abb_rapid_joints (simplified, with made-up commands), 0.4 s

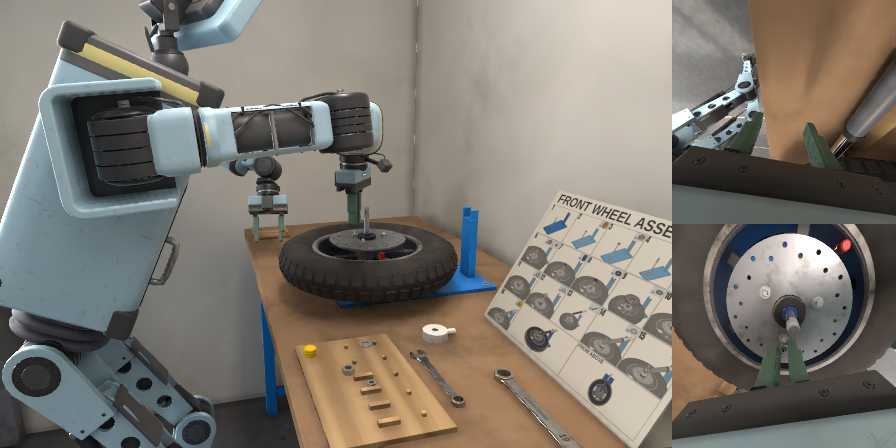R joints 119 -5 -98 70 97 -84 -67, 495 97 175, 0 0 -100, -62 -79 0, 12. L joints 88 90 -88 123 100 -61 -76, 317 359 70, -9 -40 -91, 98 -19 -1, 57. Torso joints 420. Base. Camera 158 -994 449, 25 94 -25, 97 -26 -2
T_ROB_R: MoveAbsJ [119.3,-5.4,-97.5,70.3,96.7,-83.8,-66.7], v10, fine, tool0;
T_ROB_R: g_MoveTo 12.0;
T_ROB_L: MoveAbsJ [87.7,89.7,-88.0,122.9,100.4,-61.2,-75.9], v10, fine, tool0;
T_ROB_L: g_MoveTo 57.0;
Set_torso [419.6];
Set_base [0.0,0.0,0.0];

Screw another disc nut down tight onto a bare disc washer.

T_ROB_R: MoveAbsJ [117.6,-5.6,-98.4,69.9,95.3,-82.6,-66.7], v50, fine, tool0;
T_ROB_R: g_MoveTo 0.0;
Set_base [-0.1,-0.1,0.0];
